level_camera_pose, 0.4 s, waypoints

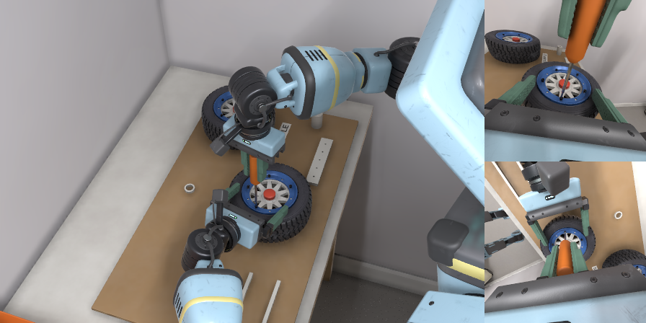R -9 885 784, 0 100 0, -82 0 57, 22. L -3 980 786, 52 27 81, 84 0 -54, 110. Base. Camera 1078, -3 74 68, 100 4 0
R498721446500600500418500557022 L499745447552527581584500446110 B500500500

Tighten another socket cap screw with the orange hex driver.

R498721446499600499403499474013 L500747446552529580584499446110
